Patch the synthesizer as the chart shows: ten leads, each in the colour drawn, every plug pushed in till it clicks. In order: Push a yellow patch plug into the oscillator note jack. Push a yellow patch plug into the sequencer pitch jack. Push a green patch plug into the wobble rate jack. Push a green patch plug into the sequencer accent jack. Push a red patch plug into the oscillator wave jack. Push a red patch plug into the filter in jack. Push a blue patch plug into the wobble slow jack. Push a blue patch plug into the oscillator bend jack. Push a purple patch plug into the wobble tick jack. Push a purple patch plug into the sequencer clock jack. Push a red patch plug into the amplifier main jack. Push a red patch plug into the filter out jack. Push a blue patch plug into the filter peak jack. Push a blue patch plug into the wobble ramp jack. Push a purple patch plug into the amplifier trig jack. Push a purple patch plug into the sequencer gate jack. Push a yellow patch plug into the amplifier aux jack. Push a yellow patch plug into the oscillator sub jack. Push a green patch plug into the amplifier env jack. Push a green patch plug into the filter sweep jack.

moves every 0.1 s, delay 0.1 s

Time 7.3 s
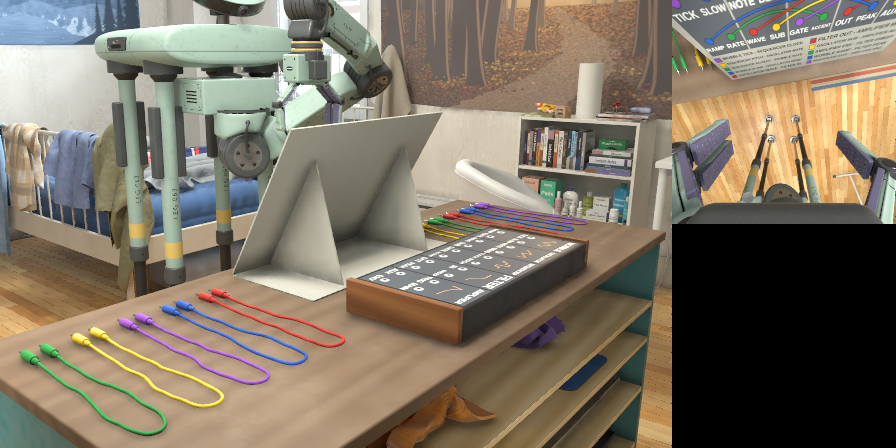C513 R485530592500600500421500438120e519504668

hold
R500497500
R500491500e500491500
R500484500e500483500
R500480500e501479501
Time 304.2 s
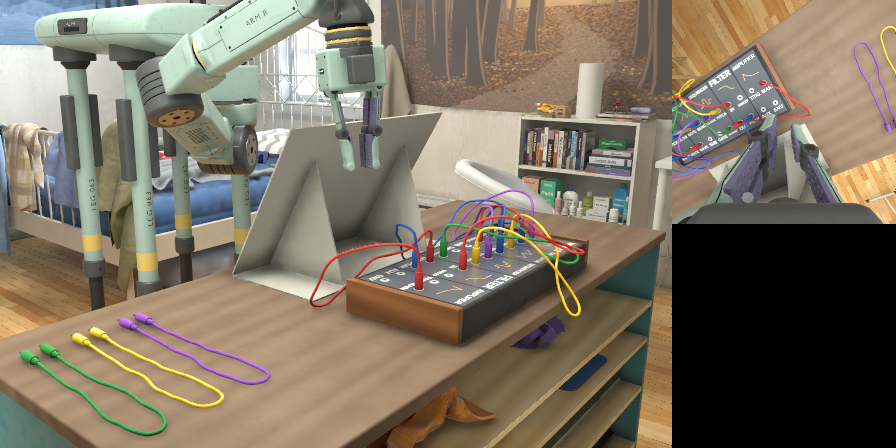C513 R504529480509599496407507465017e430508526

R439517473499486502500e463510504
R436522480499486503500e458504509
R437526488500486503500e456506512
R437529496501487504500e455509515
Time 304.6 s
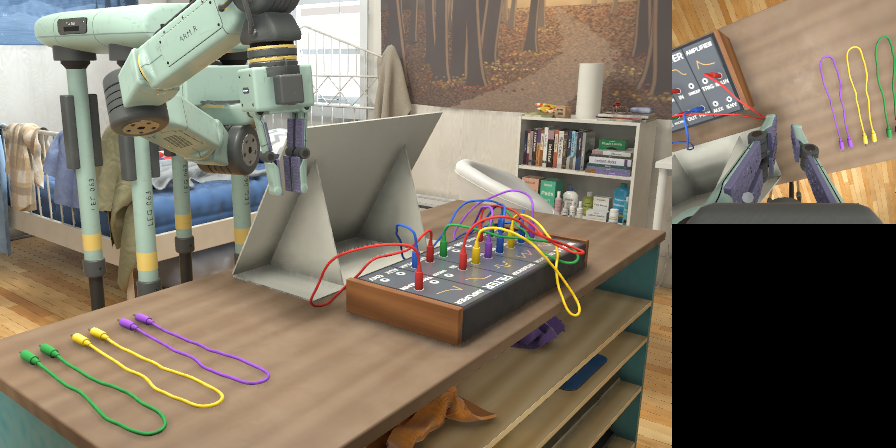C513 R479536468507600496415504447017e415512527

R436532501502488504500e454506519
R438533504502488504500e456509520
R438535505502488504500e459513520
R450539504502490503500e467509519
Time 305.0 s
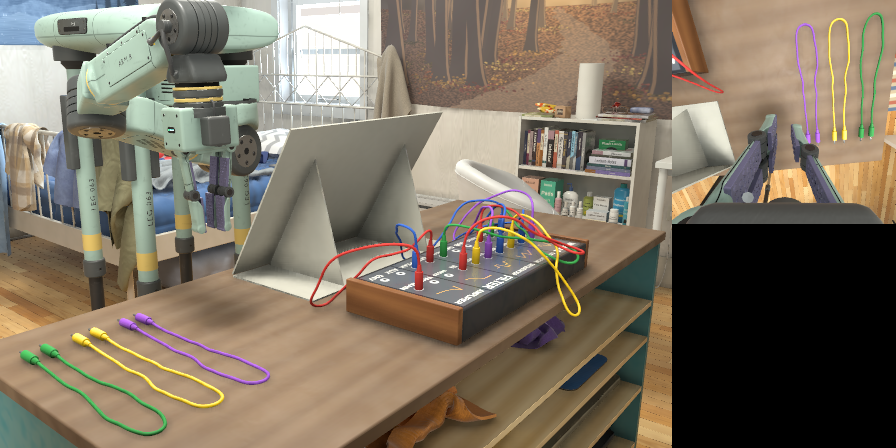C513 R453548468503600499426501433017e397515535

R461543503501493503500e473509517
R479538502e483512509
R491530501501499501500e491514503
R498516500e497506501
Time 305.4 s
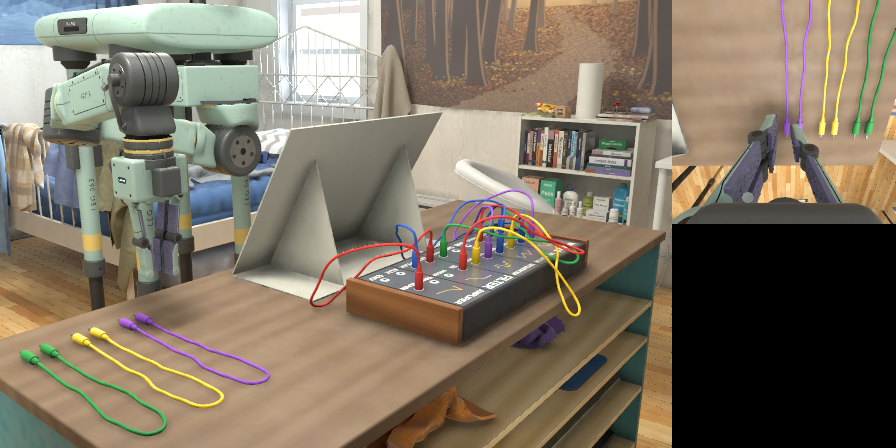C513 R437565469499600500434500425017e385520541

R500506500500500500500e499502500
hold
hold
hold
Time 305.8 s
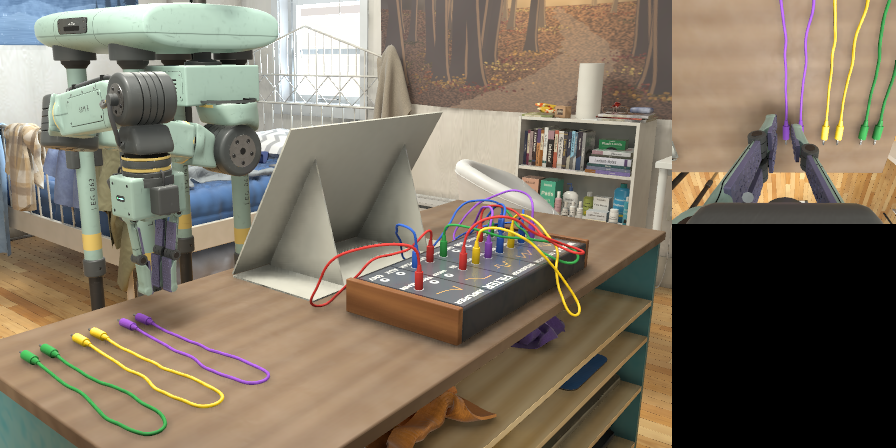C513 R436569469499600501434500425017e384522541

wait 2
R497506502
R493514504
R491520506
R492522506500500499500
R495522504
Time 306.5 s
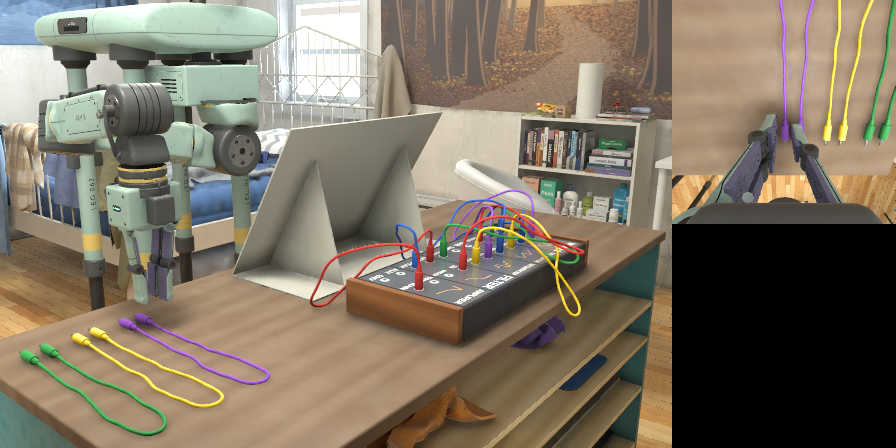C513 R434573471499600501434500425017e382525542

R497520501
R500514500e498505501
R500508500499500500492e499500501
hold
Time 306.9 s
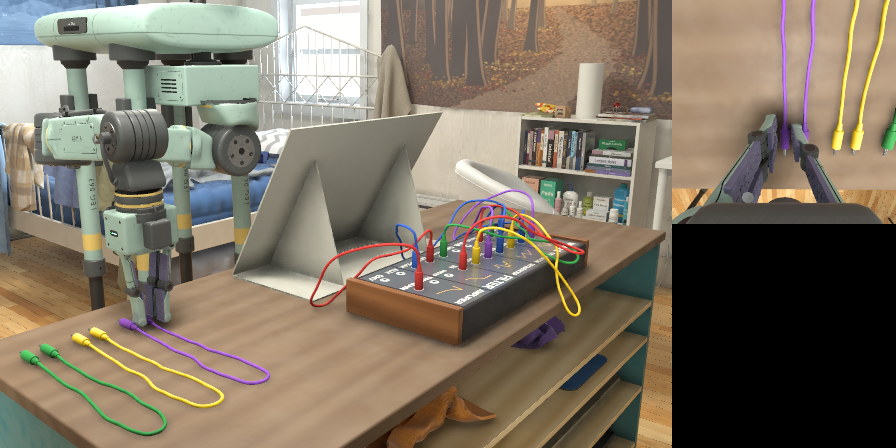C513 R433581472500600501434501425017e379529544

R499501500500500500500
R499499499
hold
hold
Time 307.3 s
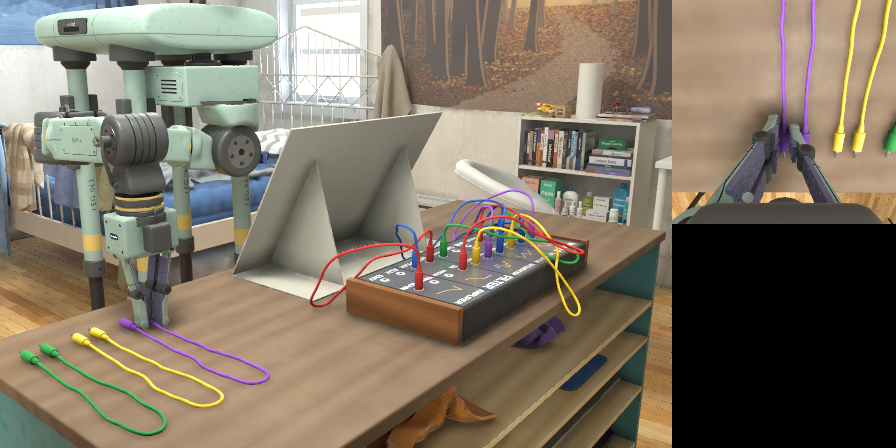C513 R433582471500600500434500425011e379529544

R500500500
hold
R500499500
R500490500
R500478500500501500500
R500463500499508500500
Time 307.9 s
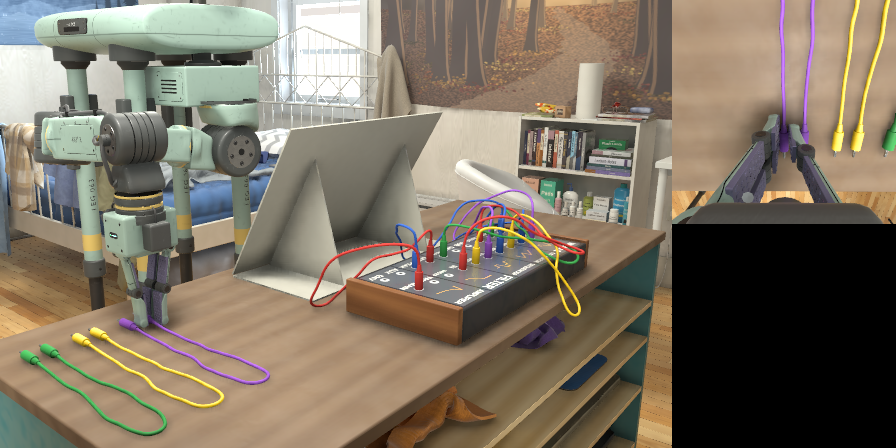C513 R432581471500600500434500425011e379528544

R502452500499516499500e505474503
R509445498498525499500e510468501
R519446497497532499500e516467498
R538461494496535499500e525473490
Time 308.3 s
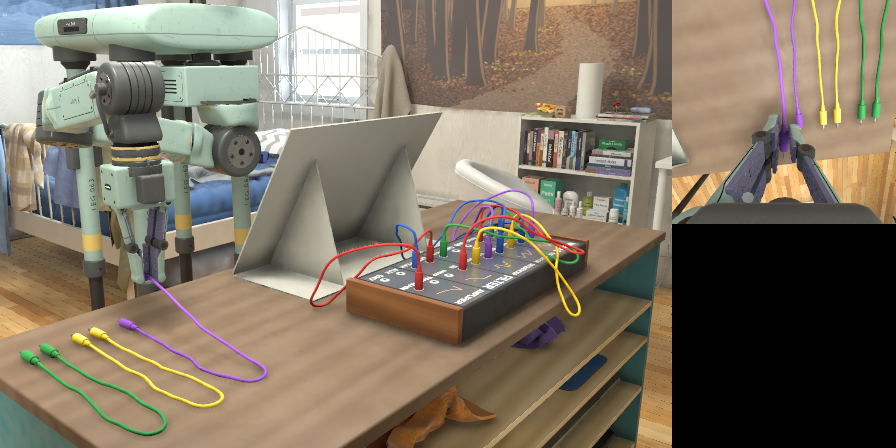C513 R434563471501600498420500440011e382519544

R554479492496534500500e534479483
R565491490496532500500e542484477
R565494490496531500500e545487477
R565495490496531500500e550488478
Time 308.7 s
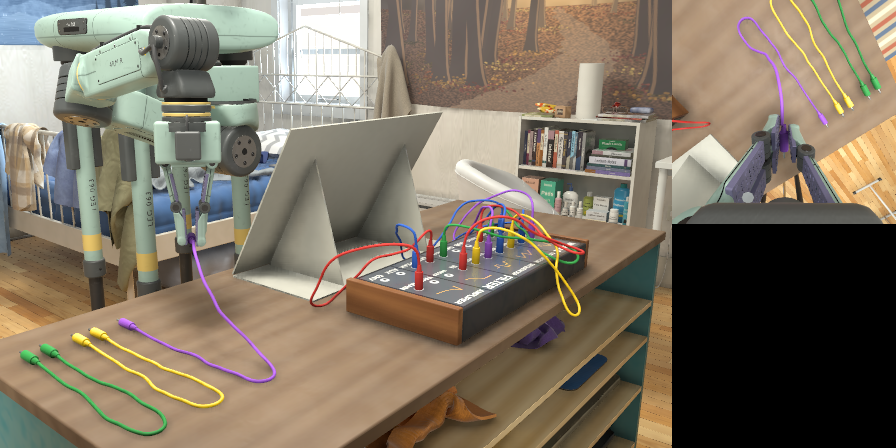C513 R453551468499600493401498484011e395510538

R567495490496532500500e556488480
R567496490496532500500e560492482
R566496491496531500500e563495485
R561496491496529500500e563498489
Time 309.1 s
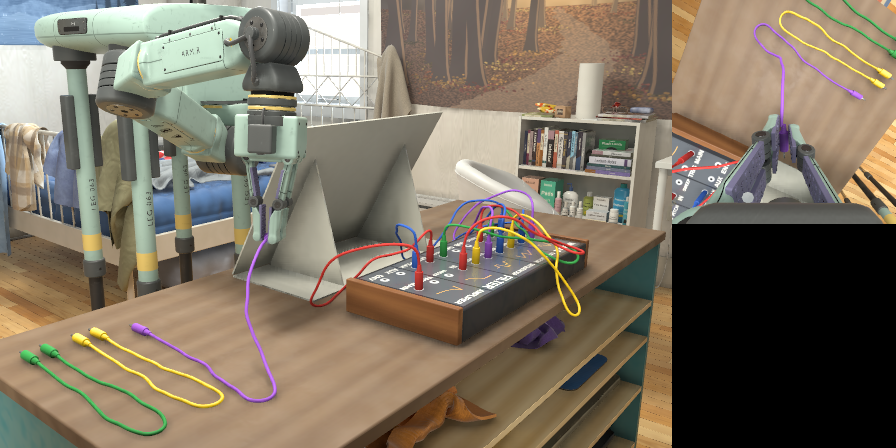C513 R480549464494599489404498528011e417505530

R556496492496527501500e562500494
R542497493496521501500
R530498495497515500500
R515500497
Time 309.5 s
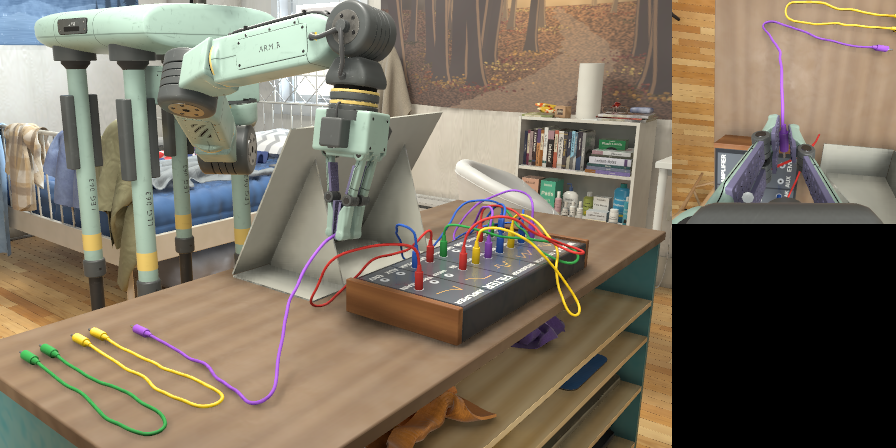C513 R503547461489599488420499560011e442505526

hold
R499500499499500500500
R499500500
hold
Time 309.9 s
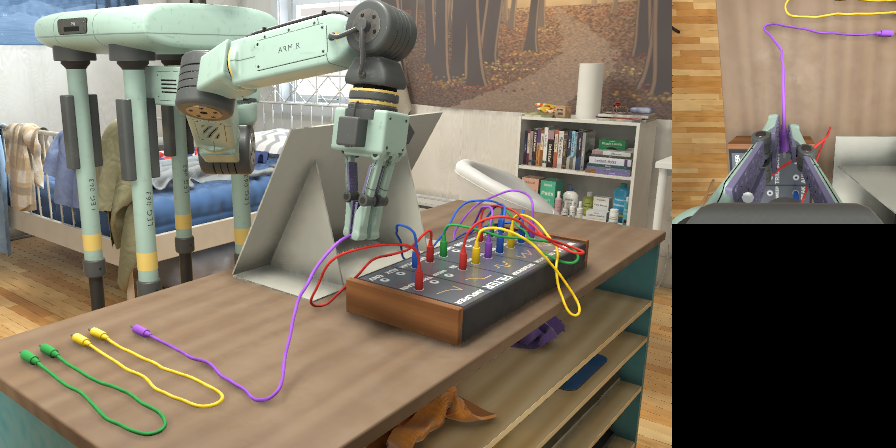C513 R506547460488599487425500566011e447506526

hold
hold
R503504500
R507514500e504498501
R512526500499499501500e507495503
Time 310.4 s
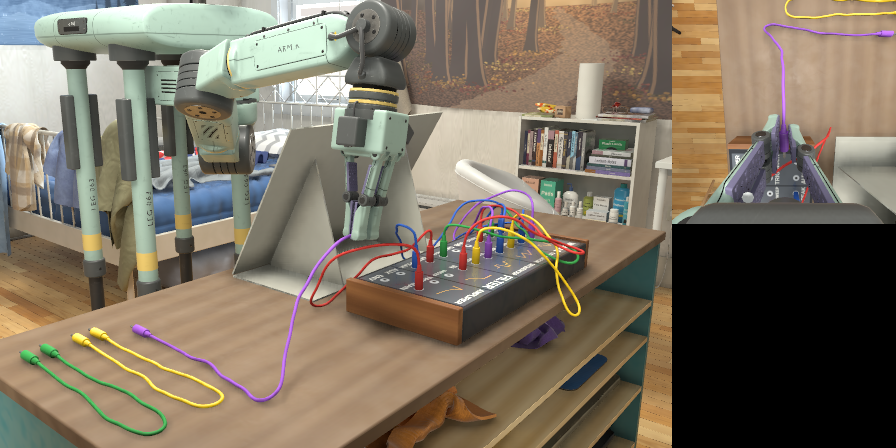C513 R507548460489598487425500566011e447506526

R513534500e508494504
R511539500e508496503
R506539499e507495503
R503534500499501500500e506495503
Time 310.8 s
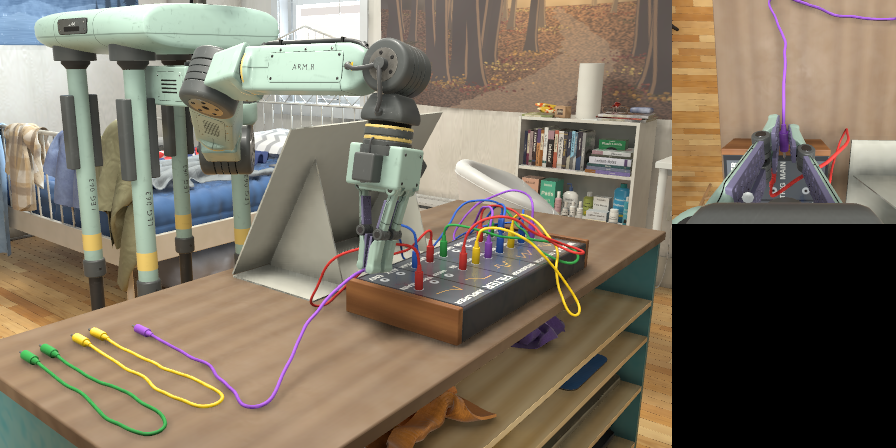C513 R511561460487598486424500565011e450504527

R500523499e503496502
R500512500e502498501
Re500499500
R500501500
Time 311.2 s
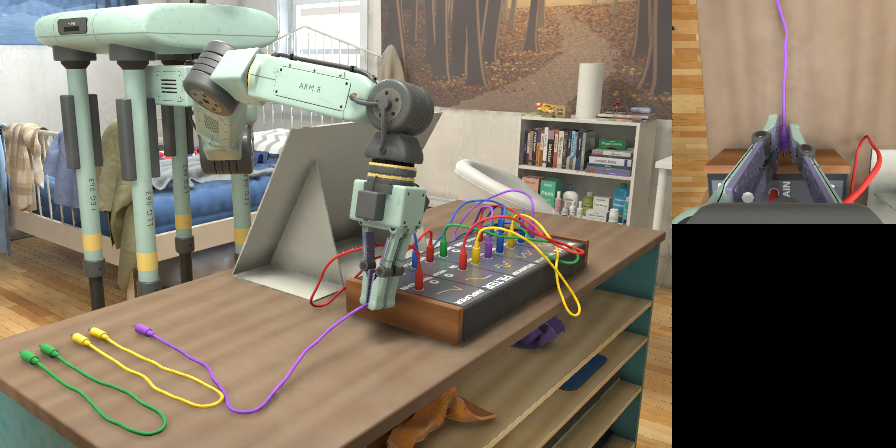C513 R512571460487598485425500566011e452503528

hold
hold
hold
R502500503
R503499505501501500500
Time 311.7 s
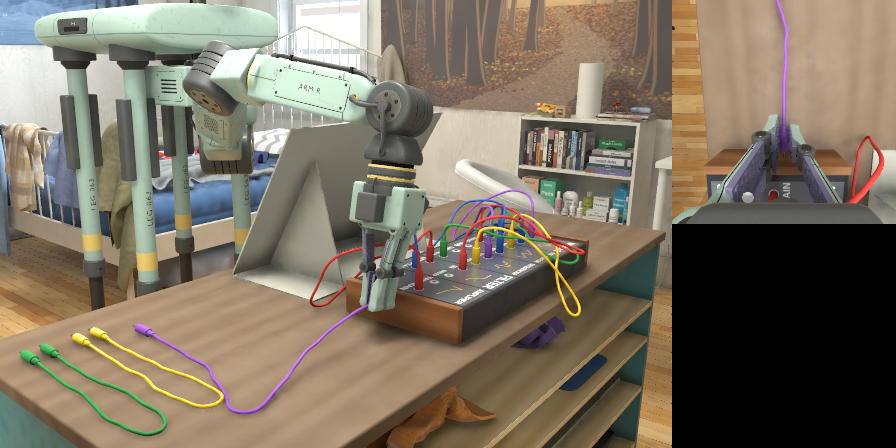C513 R512572460487598485425500566011e452503528

R504497504e498504499
R503494503501500499500e497505497
R504493503e497503498
R504491504e498501499
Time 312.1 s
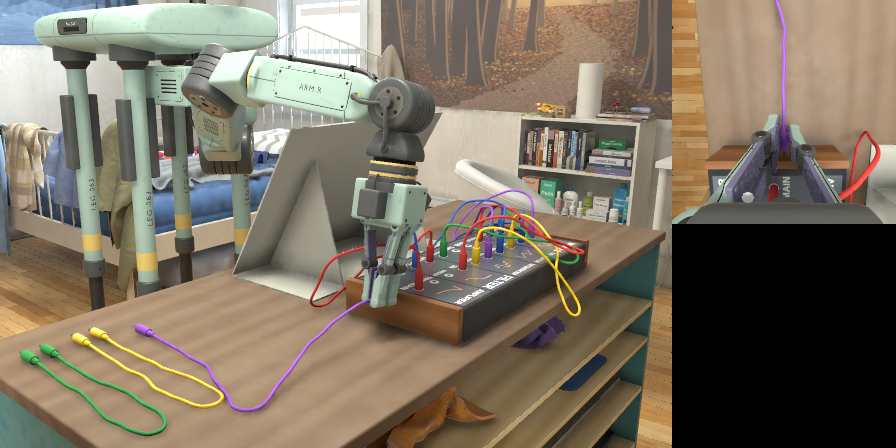C513 R513570461488598486425500566011e451504527

R505491505e499502499
R505492506501500499500e499503499
R506493506e500503499
R506494507e500502499
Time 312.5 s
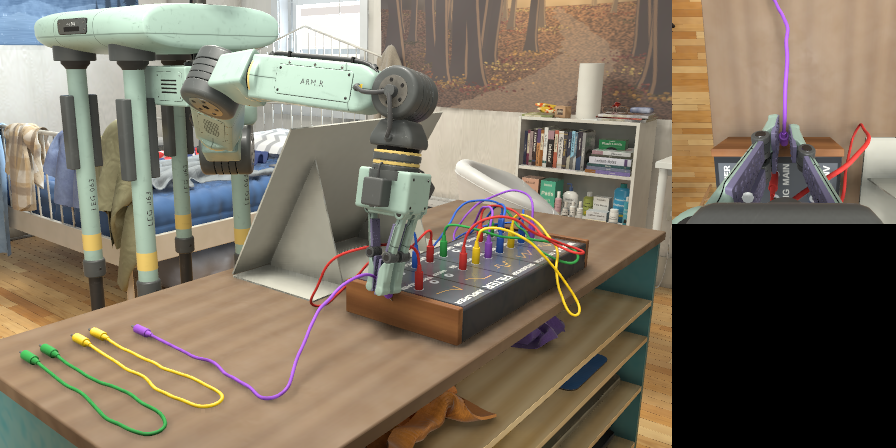C513 R515567463488598487425500566011e451505527

R507496508e500503498
R506498507500500500494e500504498
R504499504501500499494e499505498
R501499501501500500494e499505498
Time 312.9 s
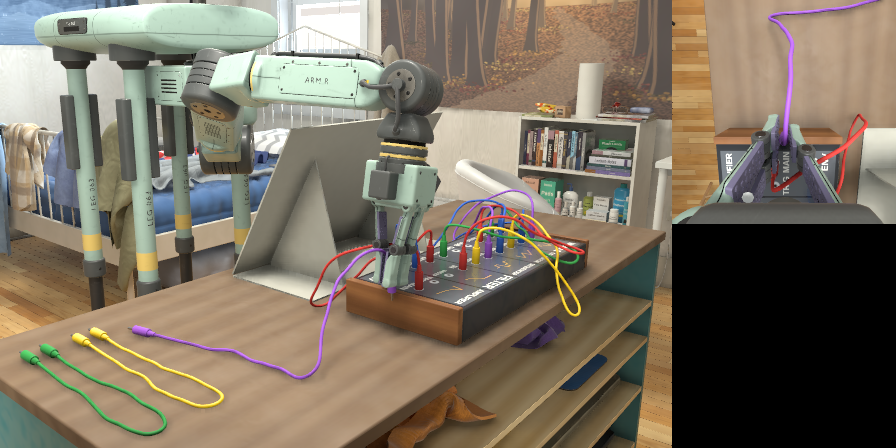C513 R517565466488598487425500566011e451506527

hold
R501500500500500500500
hold
R500498501
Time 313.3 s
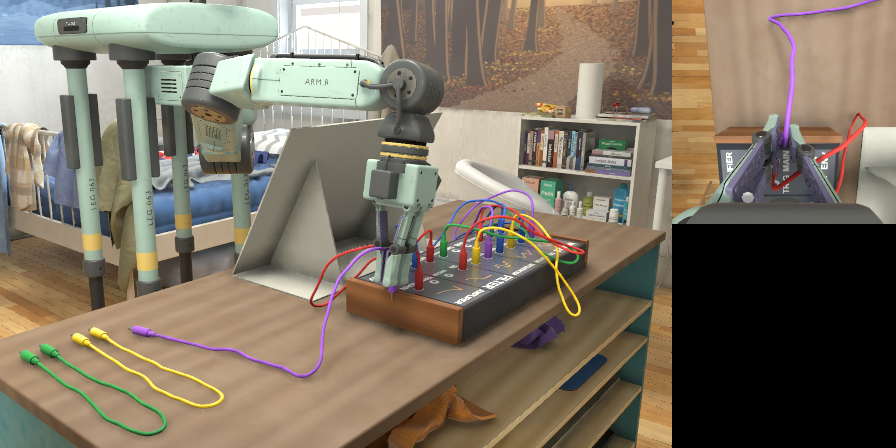C513 R517565466488599487425500566010e451507526

R500489500e499501500
R500476500e501502500
R499460500e506497502
R501449501e512488508
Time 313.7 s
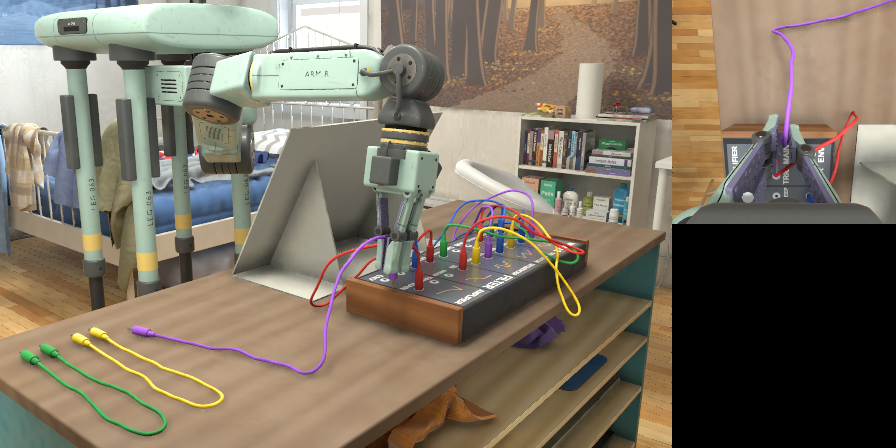C513 R517559466489599487425500566010e451507526

R513447511
R527457522
R538485531
R539514533e517501504
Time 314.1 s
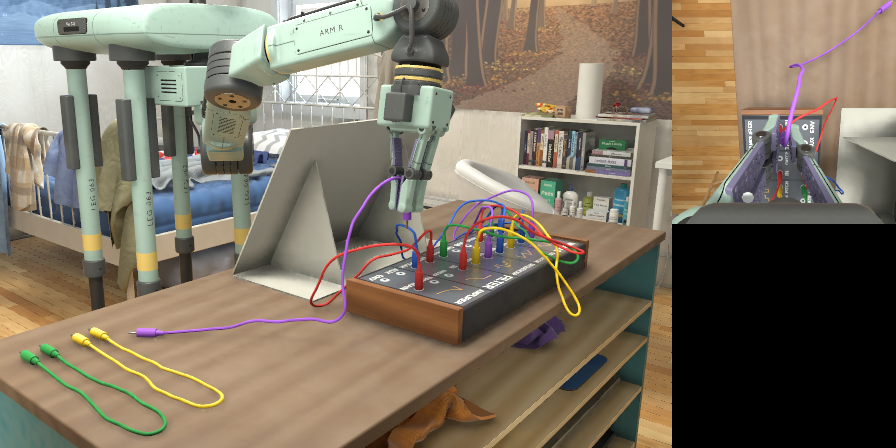C513 R524540471489599487425500566010e458502530

R528539524e504510496
R513549511e494515491
R502544502e490516490
R500532500e492512493
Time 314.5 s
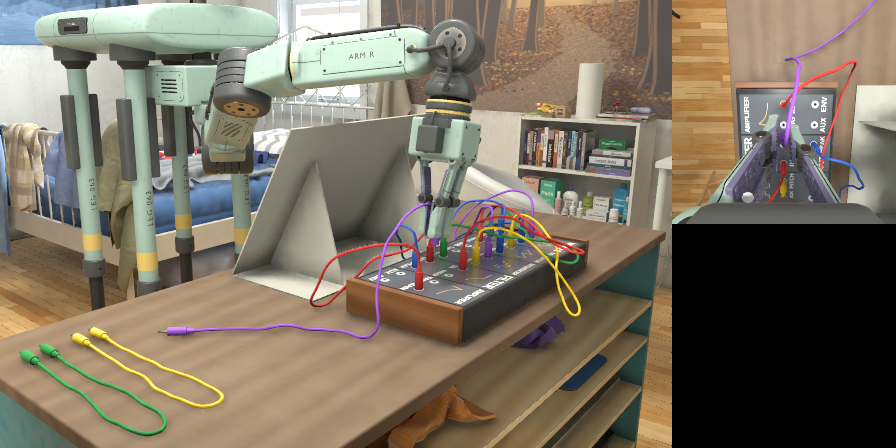C513 R533555479488598487425500566010e462505529

R500517500
hold
hold
hold
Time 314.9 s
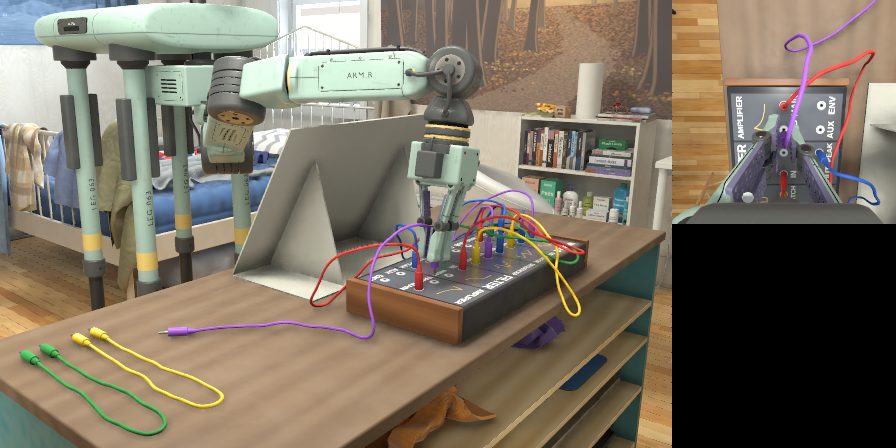C513 R533561479489599487425500566010e460508527

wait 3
R500501500499500501500
R501504500497500502500
R501507501496500502500
R501508501
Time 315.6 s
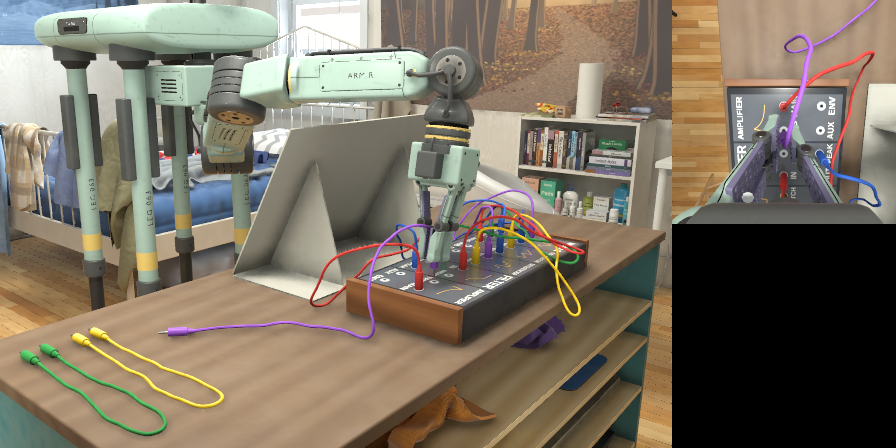C513 R533561479487598486425500566010e460508527

R500507500
R500507500
R500508500
R500508500
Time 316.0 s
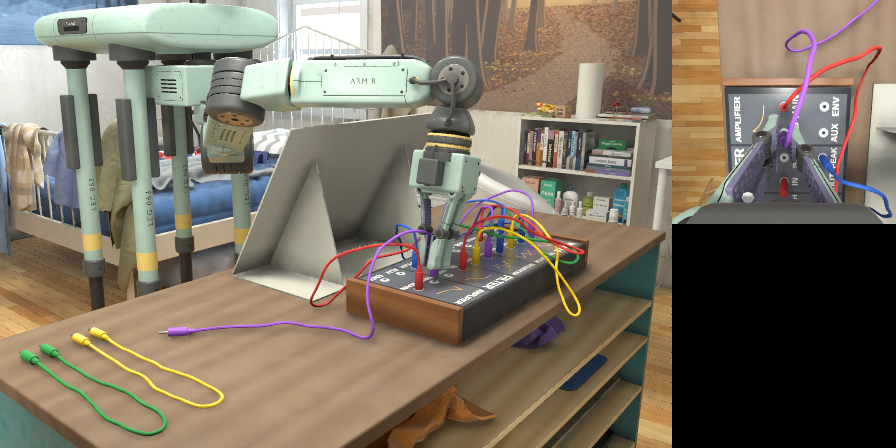C513 R534564479487598484425501566010e460509527

R500509500
R500508500
R500509500
R500510500
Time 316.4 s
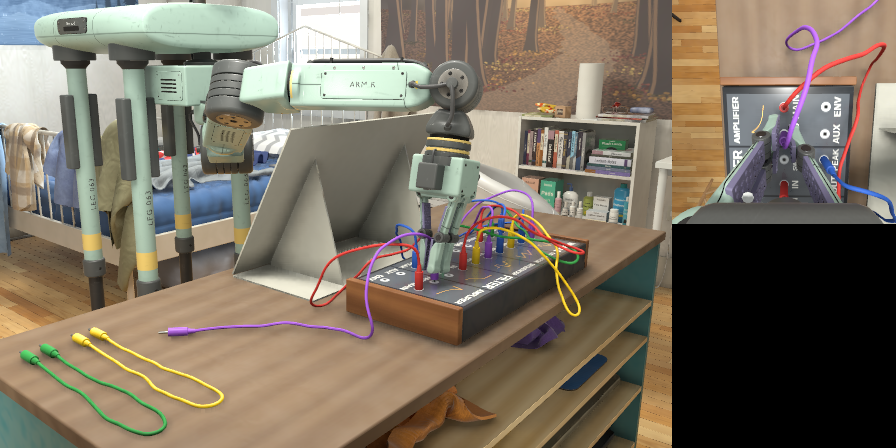C513 R534565480487598483425501566010e459510526

R500511500
R500511499
R500509500
R500511500
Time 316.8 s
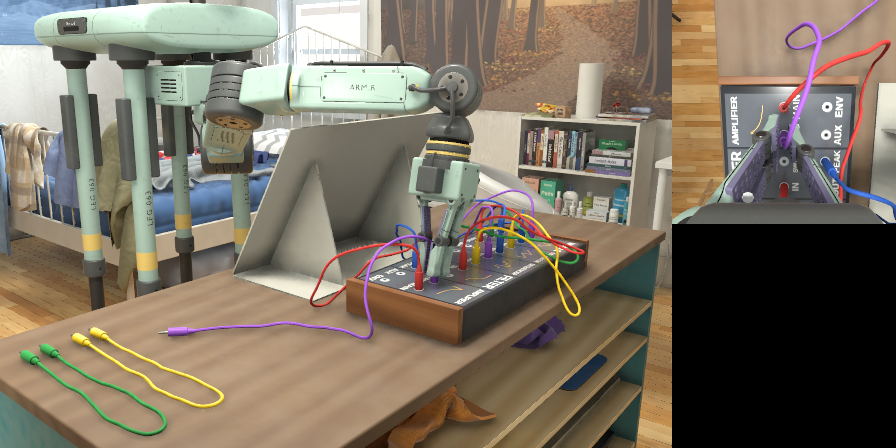C513 R534567480487598483425501566010e459510526

R500512500
hold
R500513499
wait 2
R501504499
R500507499501500500519
R500507500500500500500
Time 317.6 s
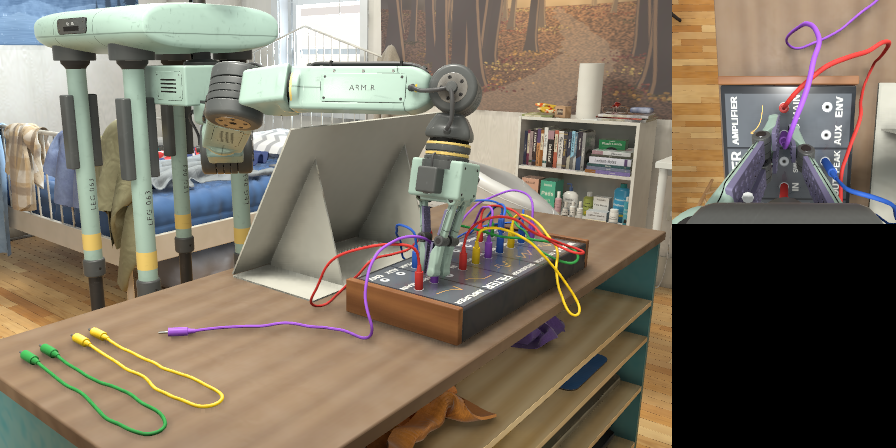C513 R534567480487598483425501566010e459510526

hold
hold
hold
hold
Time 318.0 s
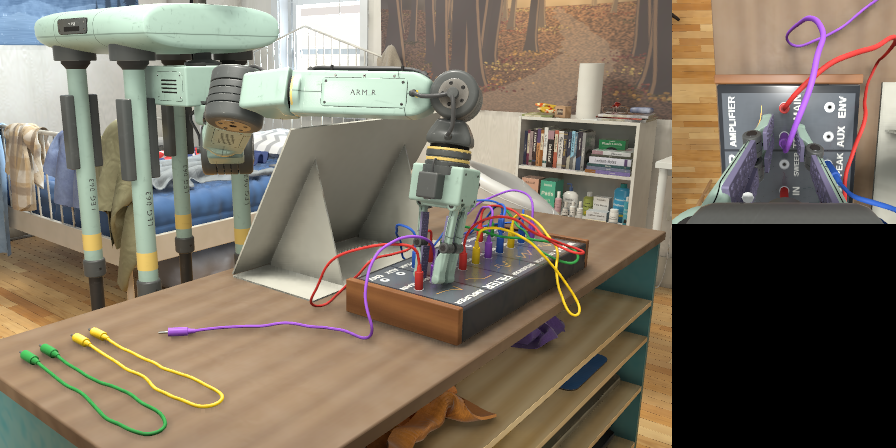C513 R534568480487598483425501566029e459511526

R501499500
R505493506
R510483511
R509466510
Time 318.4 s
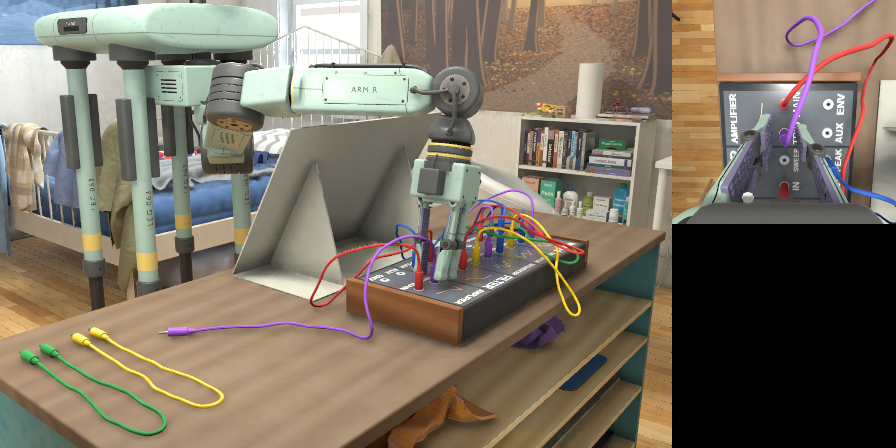C513 R535566481487598483425501566029e459511526

R504452504e511480511
R500443499e511477514
R497444497e513479514
R497456497e512486510
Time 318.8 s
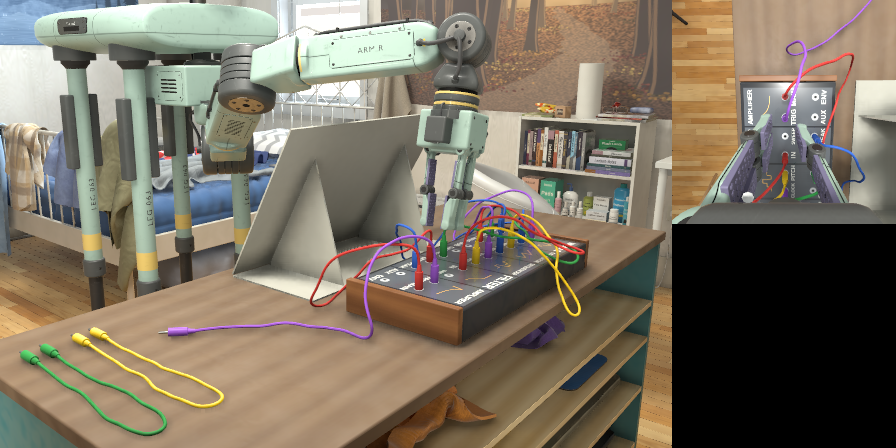C513 R536547482487598483425501566030e463503530

R498470497e510491508
R499485498
hold
hold
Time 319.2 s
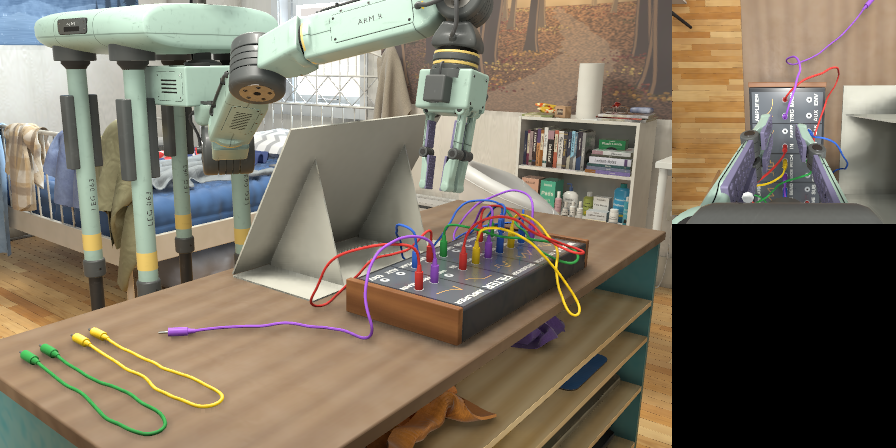C513 R536536481487598483425501566030e467499534

hold
R500494500502496496500
R499488499505490491488
R494481498508482487500
R487480495509475486500
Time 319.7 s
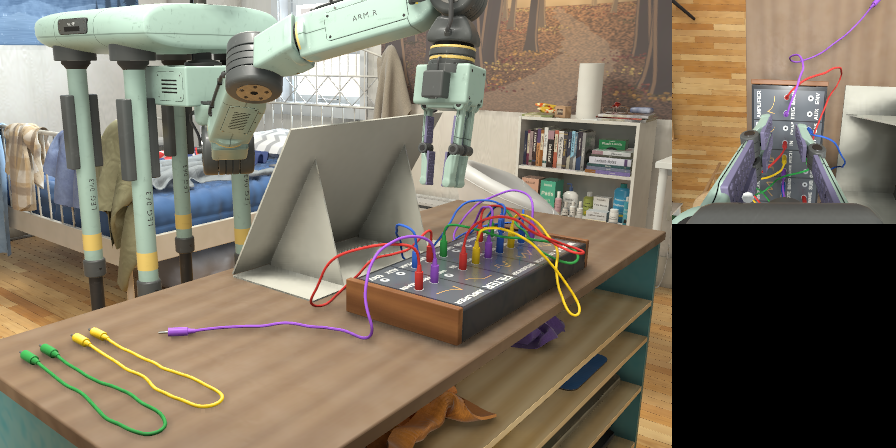C513 R536533481493599486421504561029e465499533

R471486489506468490500e462501491
R456494484501464496500e457501492
R447499481497462501500e456503494
R444501480496460503500e458505496
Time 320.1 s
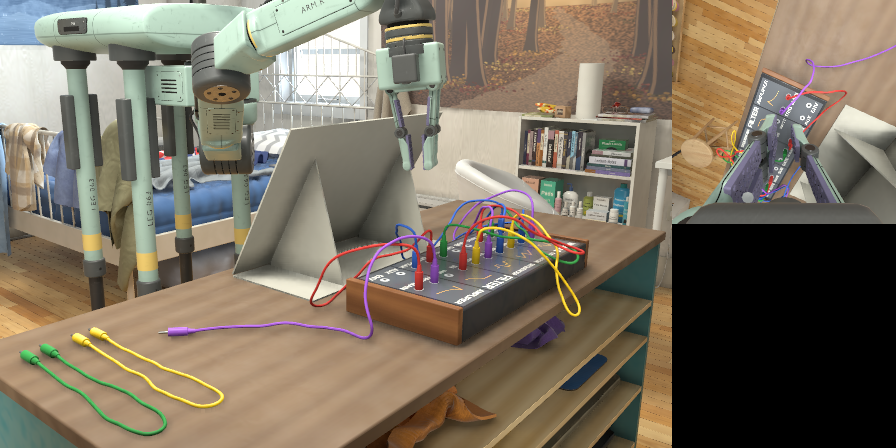C513 R525528477511599495404512525017e450499530

R445504481496460503500e461506497
R445507482496460503500e461508498
R445511483496460503500e462511498
R448514486497461504500e465512499
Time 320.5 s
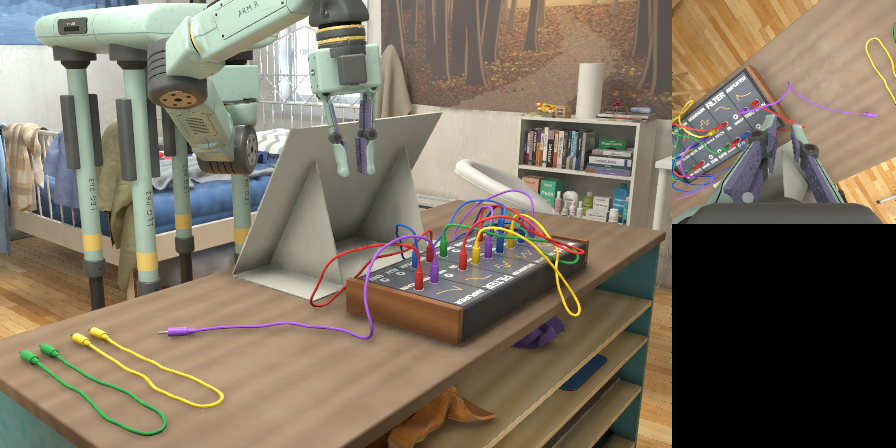C513 R502529470510599494405508468017e433502528

R449520489498461504500e465515500
R450524492499460504500e465516501
R450530494500460505500e466520502
R452533496500460505500e468520503
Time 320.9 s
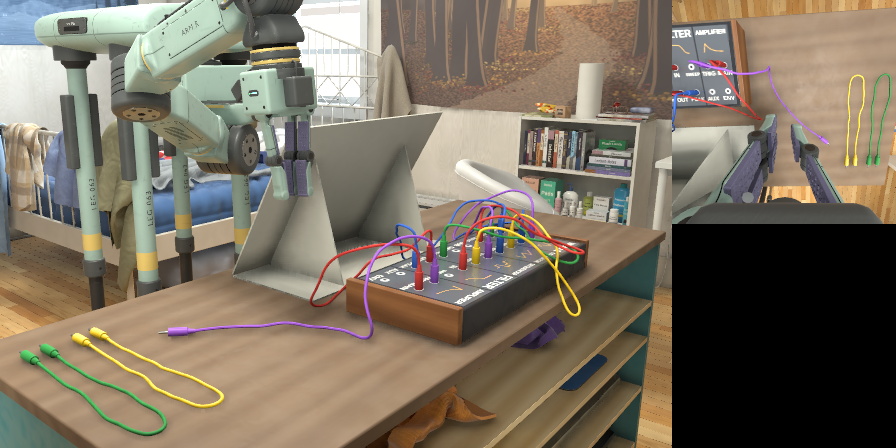C513 R481536465508600496436502423017e418508529

R453537497501460505500e469522504
R455538498501461505500e470521506
R461543499501467504500e473523505
R470546499501474503500e476526505
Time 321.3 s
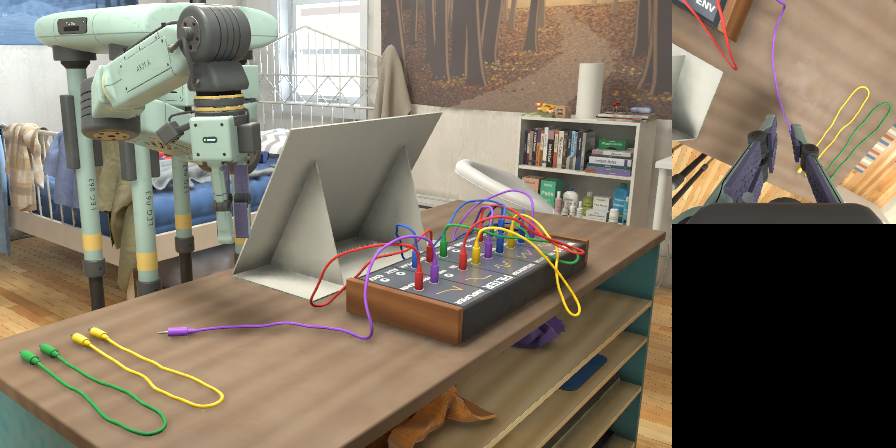C513 R462551464503600500487500401017e404516530

R482541499500484502500e484522502
R493531500500493501500e491515501
R499516501
hold
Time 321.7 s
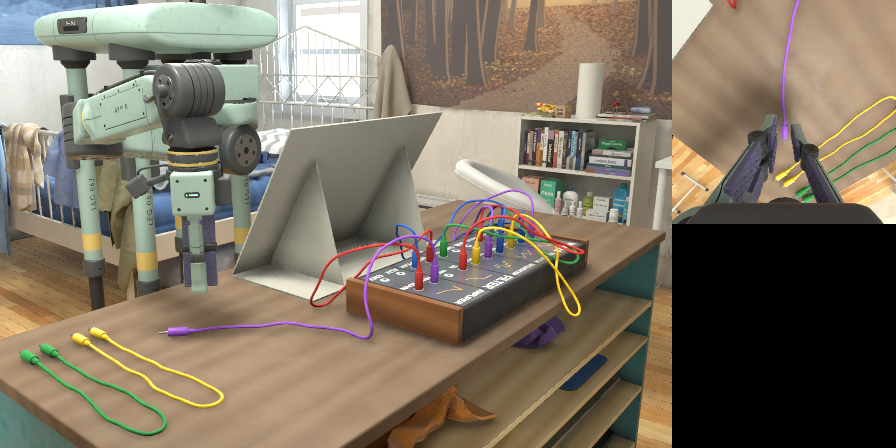C513 R453567463500600501513501401017e397525531

hold
hold
hold
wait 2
R496507498
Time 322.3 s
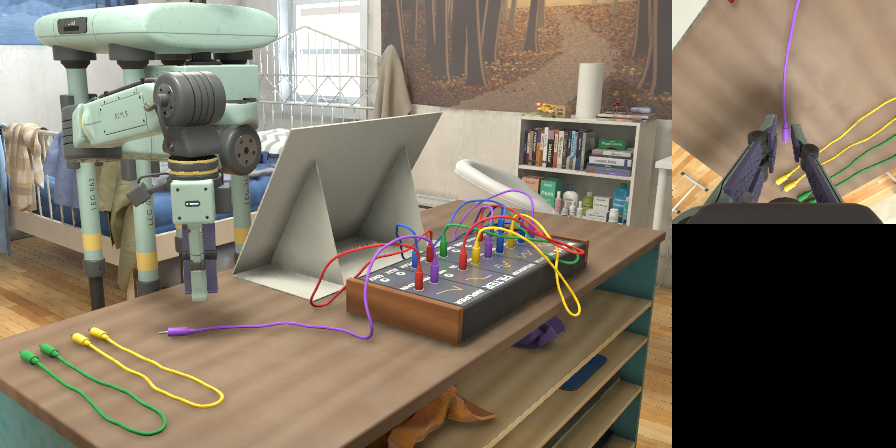C513 R453569464500600501512501401017e397526532

R491514497
R489520497
R490522498499501500500
R493522499
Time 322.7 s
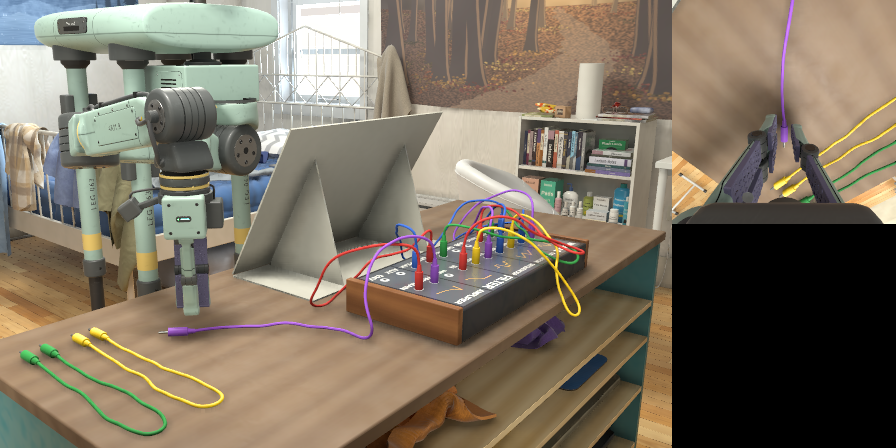C513 R450574463500600501512501401017e395528532

R496520499
R499514499e498503501
R500508500500500500492e499499501
hold
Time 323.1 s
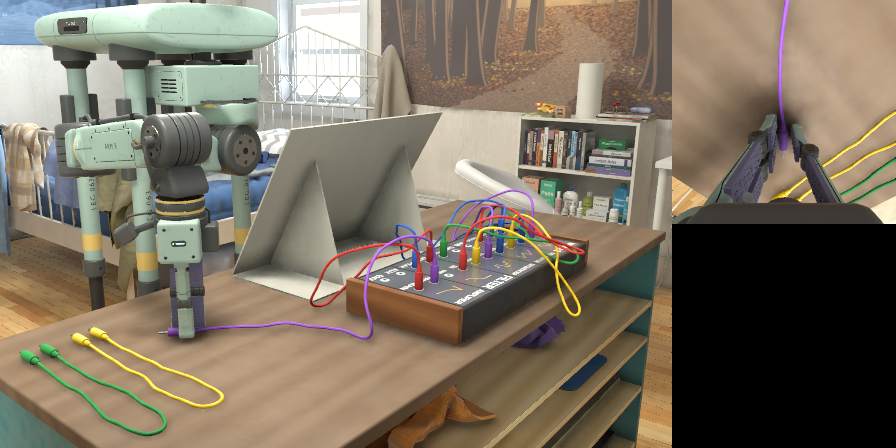C513 R448582462500600500512500401017e393532533

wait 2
R500500500
hold
R500498500
R500490500
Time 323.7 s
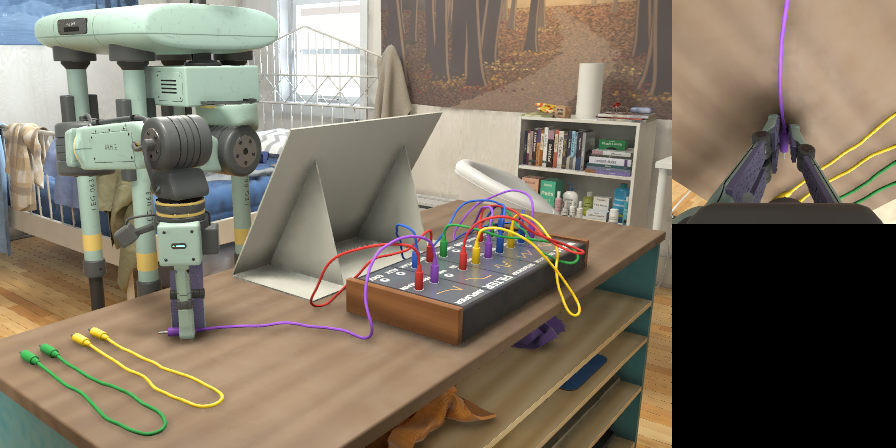C513 R448582462500600500511500401011e393532533

R500479500500502500500
R500467500500511499500
R500459500500522498500
R501456500499532498500e505477501
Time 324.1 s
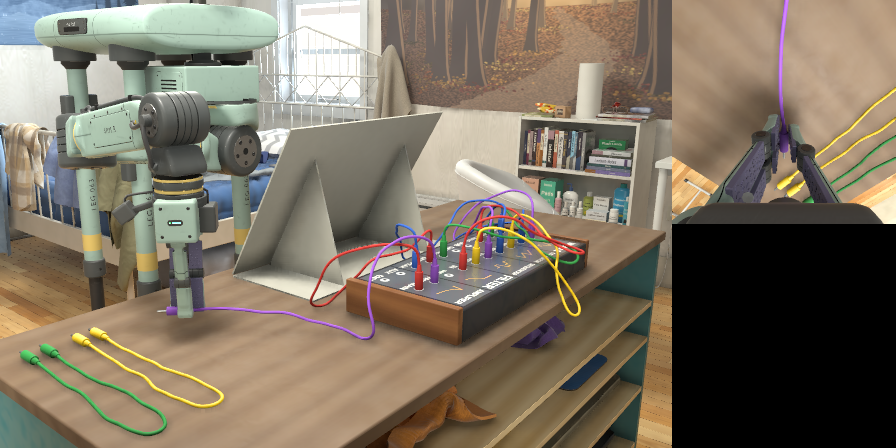C513 R448572462501600500501500400011e394529533

R504459500499536498500e506475502
R510464499499537498500e509476501
R517472499499537498500
R526481499498537498500
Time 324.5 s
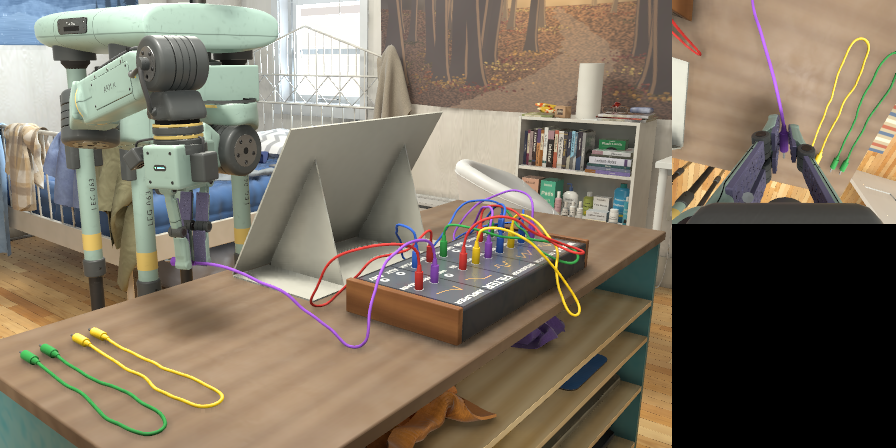C513 R451556462503600497453499412011e396519534

R534488499497537499500
R539493498497538499500e523487493
R543495498497538499500e527485493
R542496498497537499500
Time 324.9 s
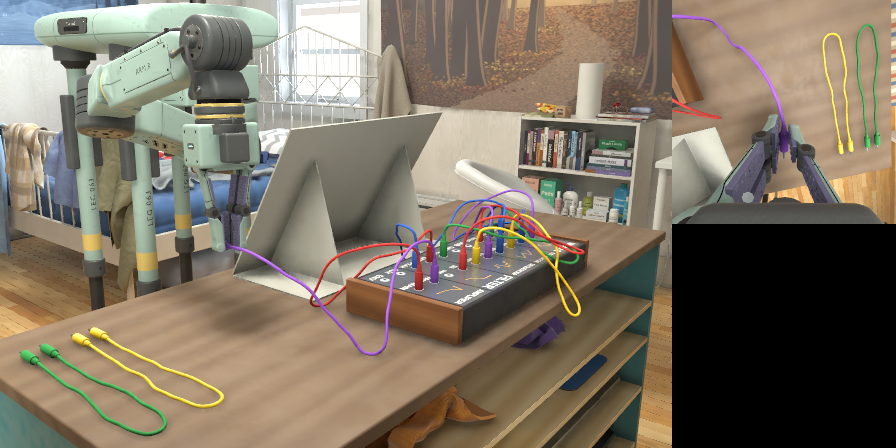C513 R465552461502600492415497448011e404514531

R543496498496538499500
R542496498496538500500
R542496499496537499500e539490492
R543496499497537499500e543491494
